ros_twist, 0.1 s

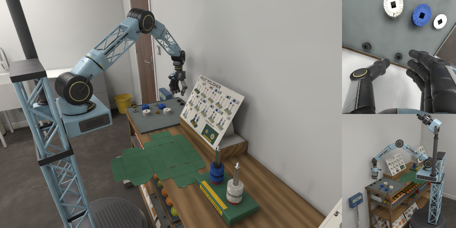R 829 230 129, -1 -1 -100, -11 99 -1, 45, tips 0 -36 176, 30 33 178, 0 33 178, -30 33 178. Base. Camera -86 -1053 740, 48 75 -45, 83 -56 -5

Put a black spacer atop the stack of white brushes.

twist: {linear: {x: 0.112, y: 0.163, z: -0.091}, angular: {x: 0.02, y: 0.00, z: 0.20}}
gripper: {position: 0.046}
thumb: {thumb_x: 0.000, thumb_y: 0.000, thumb_z: 0.000}
index: {index_x: 0.000, index_y: 0.000, index_z: 0.000}
middle: {middle_x: 0.000, middle_y: 0.000, middle_z: 0.000}
ring: {ring_x: 0.000, ring_y: 0.000, ring_z: 0.000}
cmd_vel: {linear: {x: 0.000, y: 0.000}, angular: {z: 0.00}}
